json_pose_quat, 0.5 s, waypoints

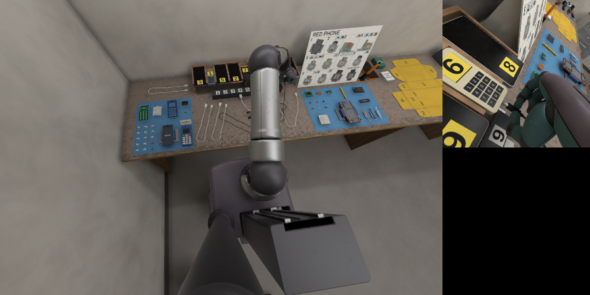R 662 -340 73, 3 0 -100, 5 -100 0, 0, tips 18 35 106, 19 53 108, 6 45 63, -10 43 56, -22 42 51. Base. Camera -1 145 793, 36 -5 -93, -13 -99 0
{"arm": {"position": [0.662, -0.340, 0.073], "rotation": [0.000, 1.000, 0.026, 0.017], "gripper": 0.000, "thumb": [0.018, 0.035, 0.106], "index": [0.019, 0.053, 0.108], "middle": [0.006, 0.045, 0.063], "ring": [-0.010, 0.043, 0.056], "little": [-0.022, 0.042, 0.051]}, "base": [0.000, 0.000, 0.000]}

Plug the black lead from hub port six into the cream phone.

{"arm": {"position": [0.667, -0.339, 0.073], "thumb": [0.018, 0.041, 0.104], "index": [0.021, 0.045, 0.102], "middle": [0.006, 0.044, 0.063], "little": [-0.021, 0.041, 0.051]}}
